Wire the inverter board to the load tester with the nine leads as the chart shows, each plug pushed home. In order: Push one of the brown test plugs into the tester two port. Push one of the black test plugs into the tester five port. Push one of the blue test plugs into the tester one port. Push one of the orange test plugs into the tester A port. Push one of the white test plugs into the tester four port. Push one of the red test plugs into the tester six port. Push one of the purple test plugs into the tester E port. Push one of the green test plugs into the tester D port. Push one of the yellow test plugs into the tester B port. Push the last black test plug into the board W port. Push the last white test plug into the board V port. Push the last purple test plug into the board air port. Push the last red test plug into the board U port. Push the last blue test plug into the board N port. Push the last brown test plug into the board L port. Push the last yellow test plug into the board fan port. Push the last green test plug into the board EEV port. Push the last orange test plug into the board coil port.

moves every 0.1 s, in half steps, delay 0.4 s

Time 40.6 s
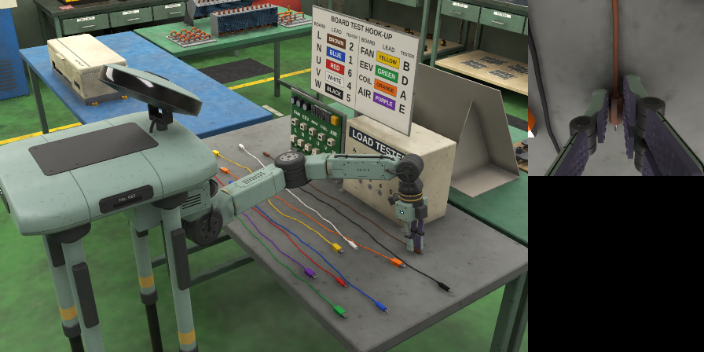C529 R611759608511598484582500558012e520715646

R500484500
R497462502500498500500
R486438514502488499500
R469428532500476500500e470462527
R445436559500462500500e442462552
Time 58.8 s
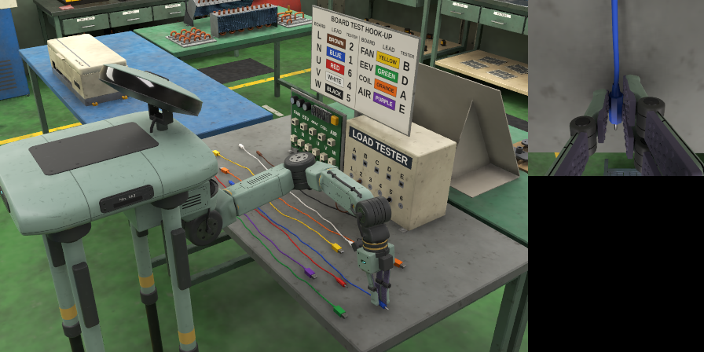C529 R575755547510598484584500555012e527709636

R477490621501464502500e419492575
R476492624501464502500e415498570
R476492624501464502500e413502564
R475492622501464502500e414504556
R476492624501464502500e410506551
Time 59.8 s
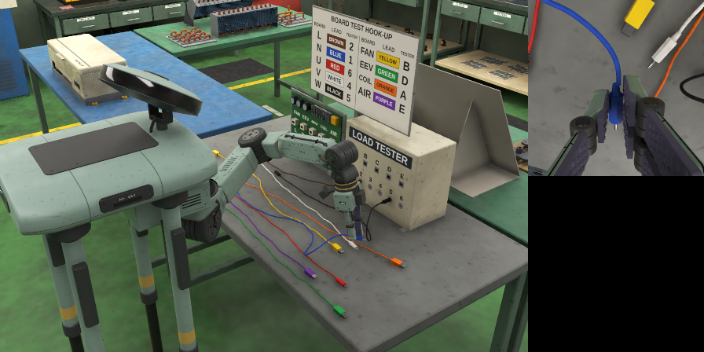C529 R563740601518598492542500591012e490704667

R481492620501464502500e436500513
R481492617500466500500e441498509
R481492620503464500500
R483492623503464500500
R488496620500464500500
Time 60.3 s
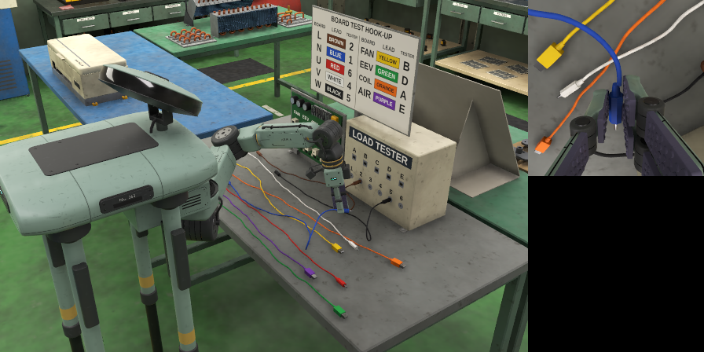C529 R557738630519598497513501599012e469705674

R505504612500466500500e490496500
R522512605503464500500e509492498
R540520578503464500500e530494496
R547526552503464500500
R544522529502472499500
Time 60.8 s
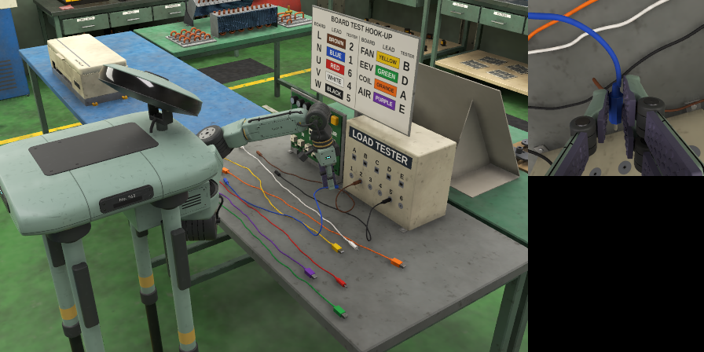C529 R552736661519598503481501598012e456706676

R534516514502478499500
R518508503502488499500
hold
R502500499
hold
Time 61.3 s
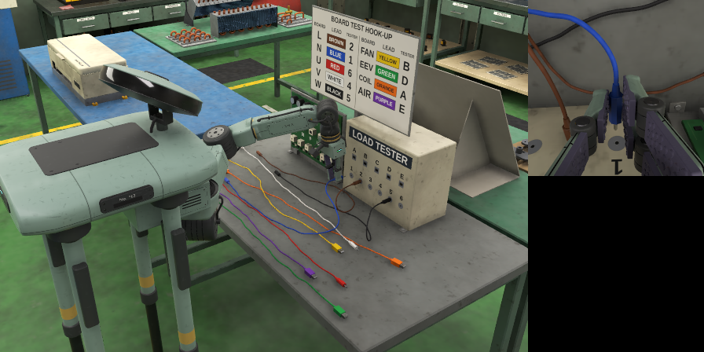C529 R560741683516598509449501586012e464705675

R503500500
R508500504
R515500506500498500500
R516500507
R513500507
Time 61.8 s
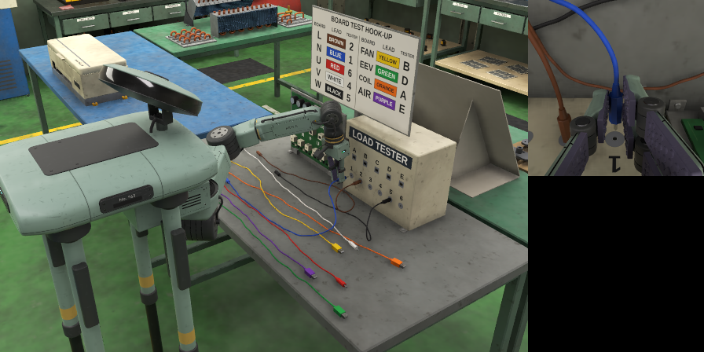C529 R562742684516598510445500583012e466706675

R512500508502500499500
R515500509
R519500511503500498500
R520500512
R516500510503500495500
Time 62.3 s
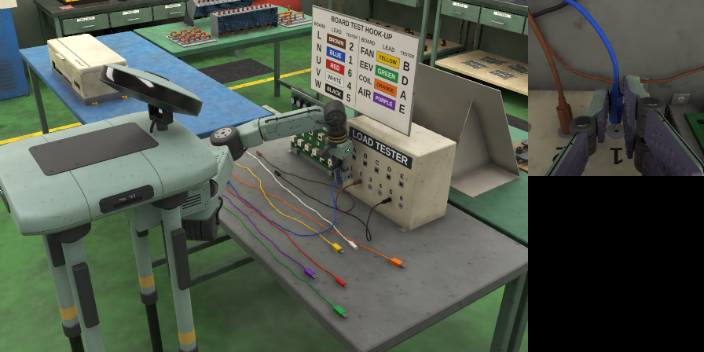C529 R565742686516598510444500583012e469706674

hold
R504500502500500497500
R499500498500500500500e497494500
Re497494500
hold
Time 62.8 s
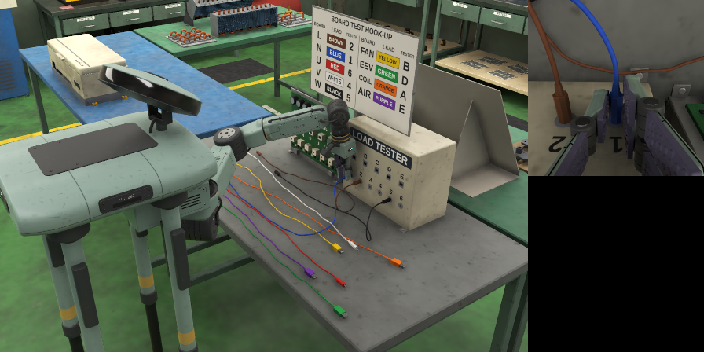C529 R568742688516598511444500583012e472706674

hold
hold
R500500500498500501510
hold
hold
hold
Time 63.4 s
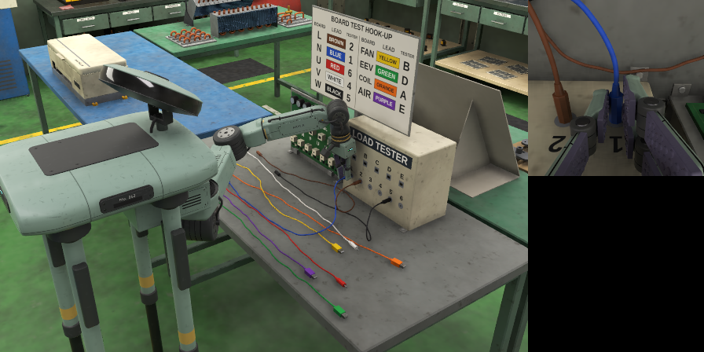C529 R568742688516598512444500583012e471705674

hold
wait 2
R487490490500500500508
R473478476500502500500
R464464449500512500500e464482503
R469464420500522500500e470480501
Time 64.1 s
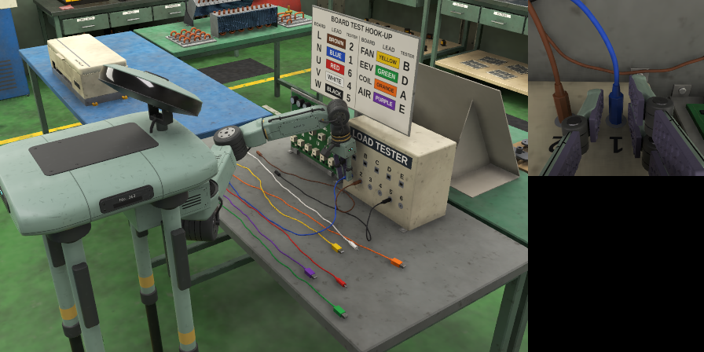C529 R568742687516598511444500583022e471705673

R492478397500534500500e492490499
R516496382498542501500e525502496
R533506378498546501500e548506493
R542510377498548501500e560508488
R547512376498550501500e569506483
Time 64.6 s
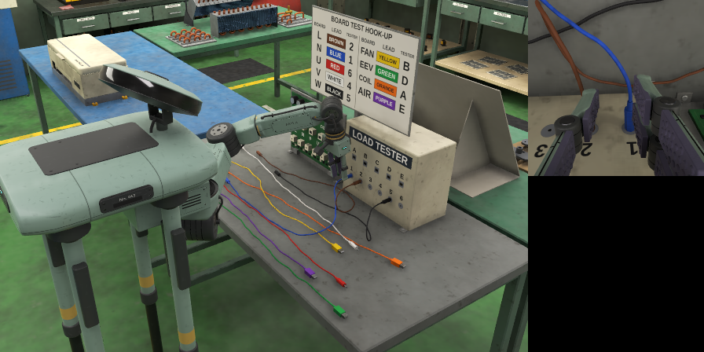C529 R562736677517598510451500587030e465702674

R545514377498548501500e571506479
R547512376499548498500e577508474
R546512381499546498500e576508470
R547512380500548500500e582508462
R547512380500548500500e586508454
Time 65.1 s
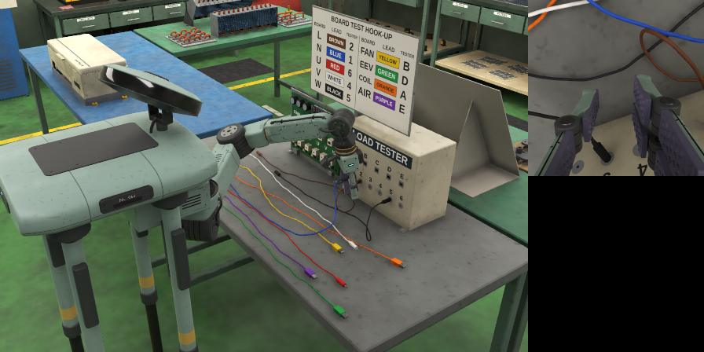C529 R569736649519598504485499599030e477703672

R548512384500546500500e581508451
R546514391497546500500e574506448
R539518408499546498500
R532526428499546498500
R523530458499540498500
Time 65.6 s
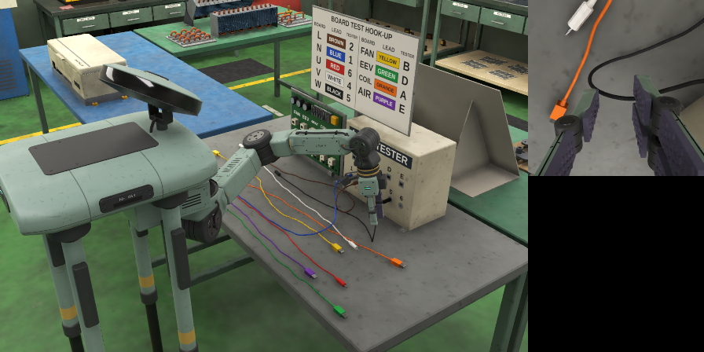C529 R583740614518598494533499594030e498705663

R513530484500528500500
R505518496500516500500
hold
hold
hold
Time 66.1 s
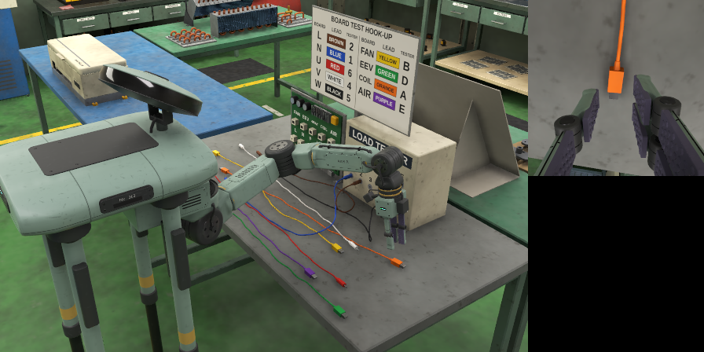C529 R593745593514598487568500574030e514708652

hold
R500516500500500500496
R498534501
R498544501e493518508
R500544500
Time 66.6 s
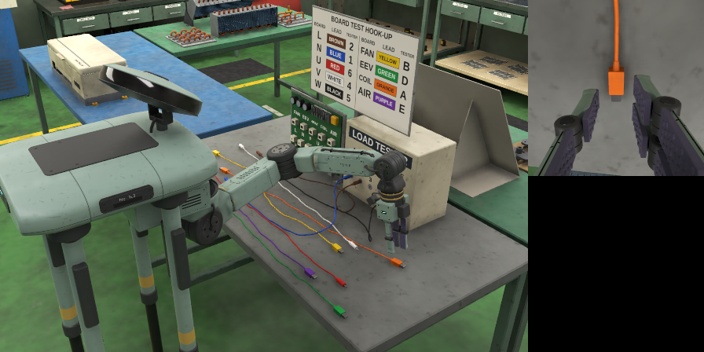C529 R594748592513598486573500569030e515710651

R500534500
R500526500499498498474
R500514500
R500506500500500500500
R500502500
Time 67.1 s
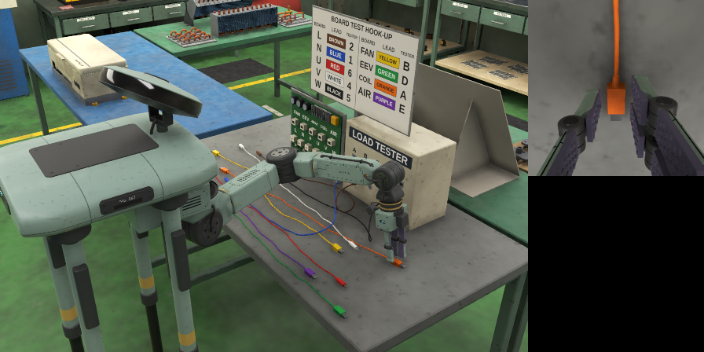C529 R594757593513598486573500569026e514714652

hold
hold
R500482500
R498460504
R489434519500490500500e488462507
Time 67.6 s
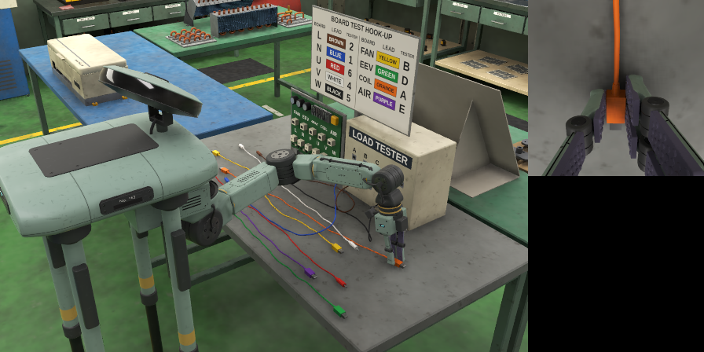C529 R594759593513598486572500569016e514716653

R477420539500480500500e474454518
R464424567500470500500e451456534
R452440590500464500500
R445452608500458500500
R445460608500458503500e421480545
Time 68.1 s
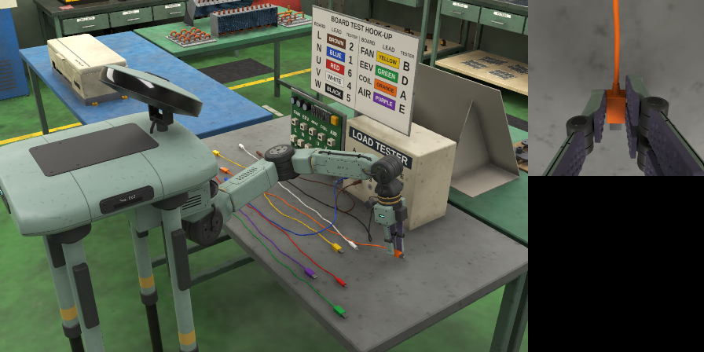C529 R593751594514598486570500571016e513712653

R445466608500460503500e417480541
R445466608501458502500e418482535
R443464612501458502500e417484531
R445462611500458503500e423480523
R448464611498458501500e425482519
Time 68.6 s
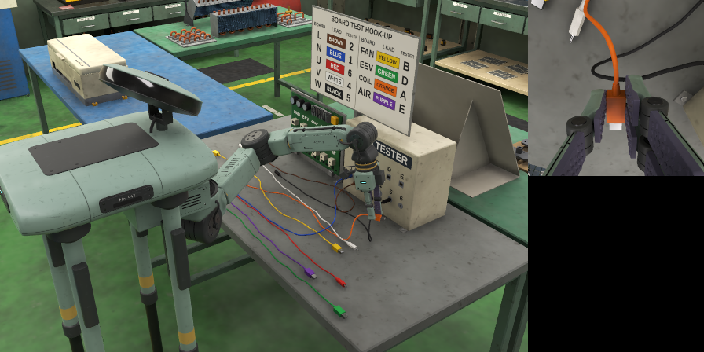C529 R579735620518598492540500592016e495704665

R450464607500458500500
R449464610501458502500
R454466609501458502500e447482504
R472478609501458502500e464482500
R491490604501458502500e488486497
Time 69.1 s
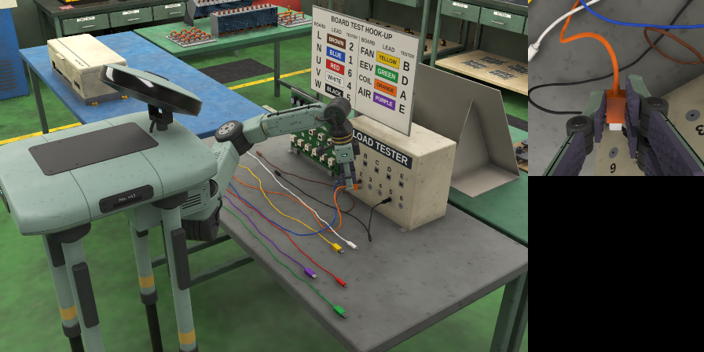C529 R566726645519598498507501600016e474700672

R519506582503458500500e516490495
R541518554502460499500e535492493
R545520533502466499500
R535516518502474499500
R519508505502486499500
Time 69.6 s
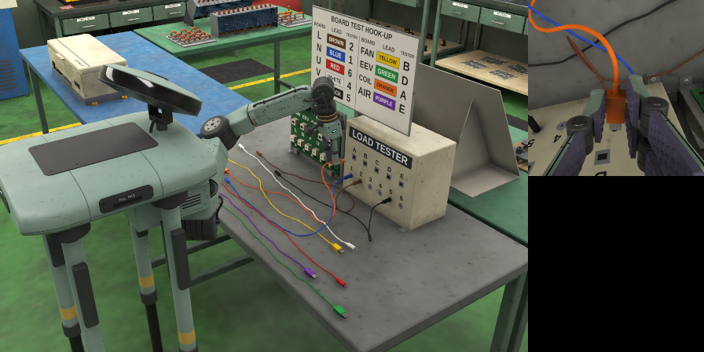C529 R556720676517598505466501594016e463696673

hold
hold
hold
hold
hold
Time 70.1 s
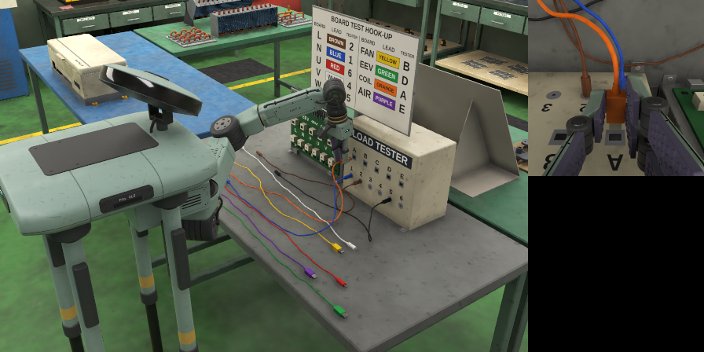C529 R564723683516598510445500583016e470695671

hold
hold
R507502505
R512502508500498500500
R515500509
R513498507
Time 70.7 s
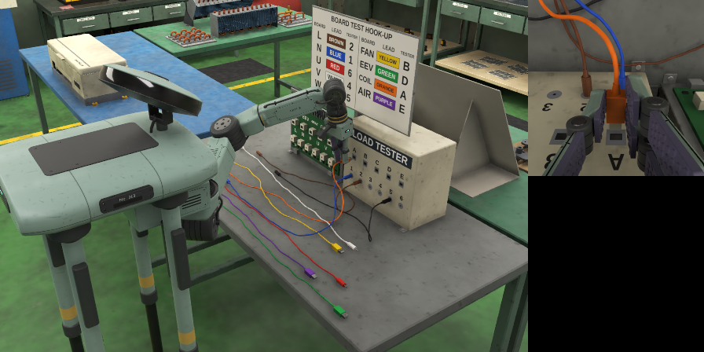C529 R564723683516598510445500583016e470695671

R515500509502500499500
R513500510
R517502512503500498500
R520502512
R516502510503500495500
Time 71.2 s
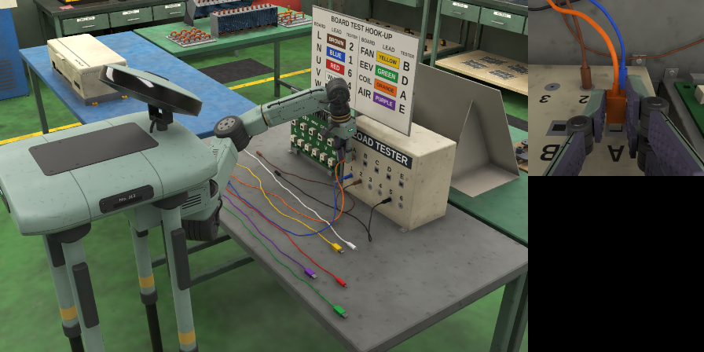C529 R567723685516598510444500583016e473695671

R511502507502500496500
R504502502500500497500
R499502498500500500500
hold
hold
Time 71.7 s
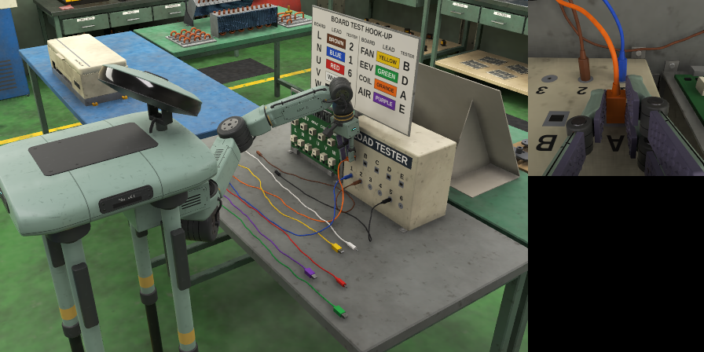C529 R569723686517598511444500583016e476696670

R500502500498500501510
hold
hold
hold
hold
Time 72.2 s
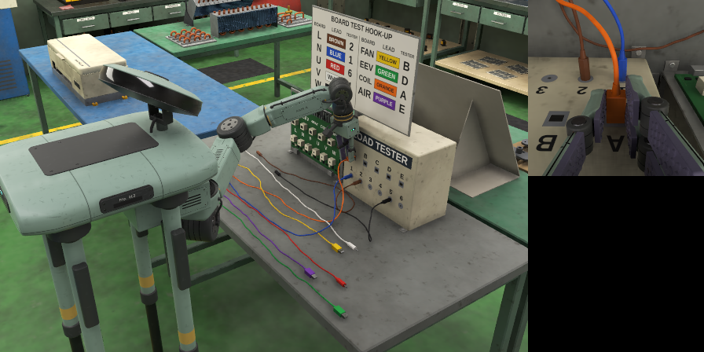C529 R569723686517598511444500583016e475696670

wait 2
R488488492500500500504
R474478480500502500500e471486502
R458472457500514500500e457486507
R452476433500528500500e451494509
R462498410500544500500e460510511
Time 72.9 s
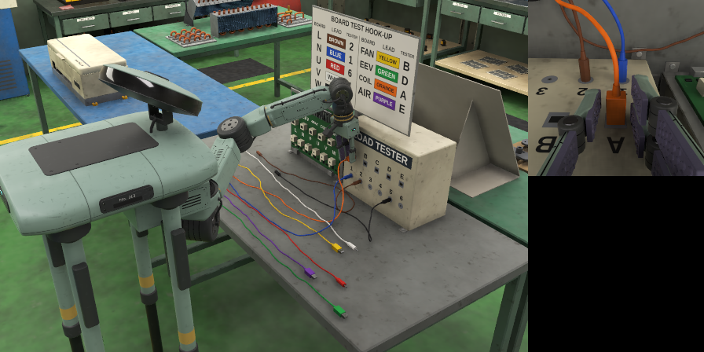C529 R569723686516598511444500583026e476696670

R475520392498554501500e478522510
R490536385498560501500
R498544389498562501500
R503546388498562501500
R506548385498562501500e532534502
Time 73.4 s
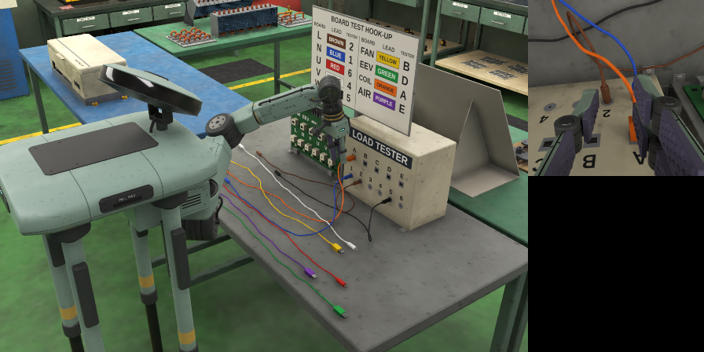C529 R560719673519598509460500592030e466694672

R508546388498562501500e537528498
R508544391498560501500
R509546396498560501500
R510546400498562501500
R510546423498562501500e545530489
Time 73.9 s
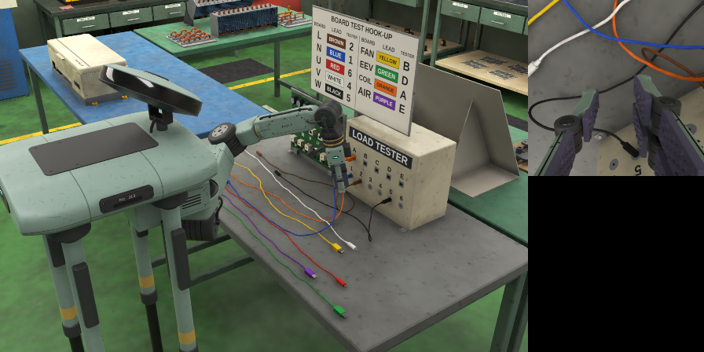C529 R560730643520598498514499599030e469703674

R510544446500558500500e540530489
R509538470500550500500e528534493
R507530489500536500500e513526497
R504518499499520498500
hold
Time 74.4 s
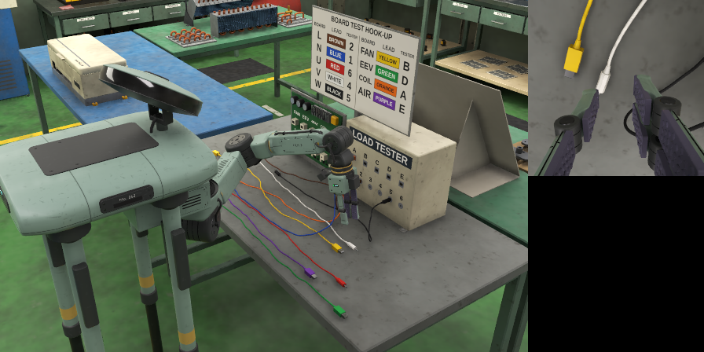C529 R562741617515598488564500577030e482711671

hold
hold
R500516500500500500492
R500532500
R497542500
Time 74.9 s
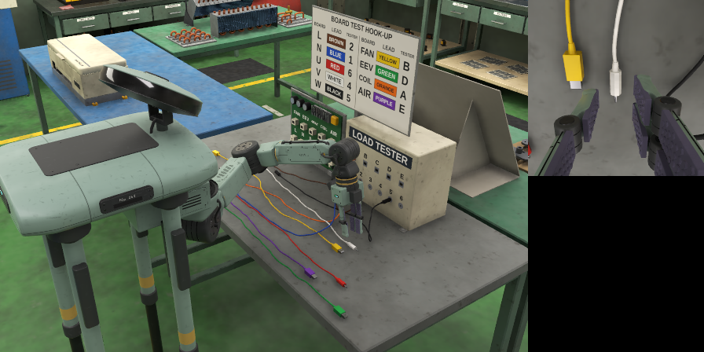C529 R564748613511598484583500556030e486717671

R498542501501498502500
R500536500
R500526500500500500472
R500514500
hold
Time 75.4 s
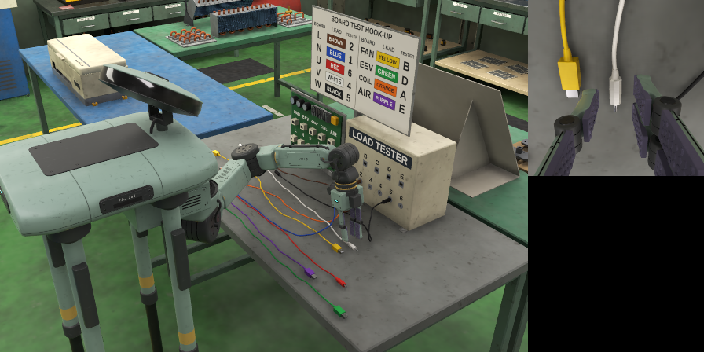C529 R564752613511598484583500556030e485720671

hold
hold
hold
R500488500
R500474500500498500500
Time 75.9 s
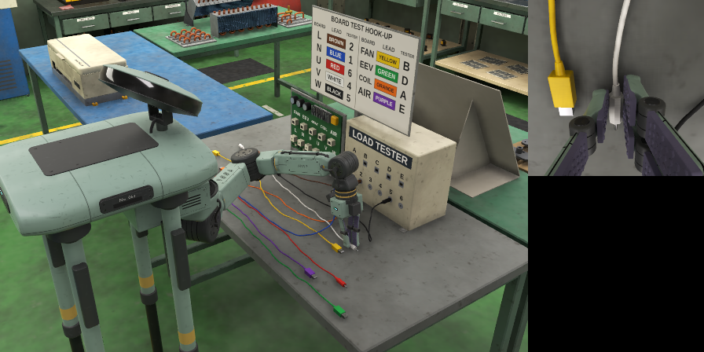C529 R564759614511598484583500556013e485724671

R498456504500486500500e496464501
R497444512500472500500
R502436534500456500500
R505438555498446501500
R509452572498442501500
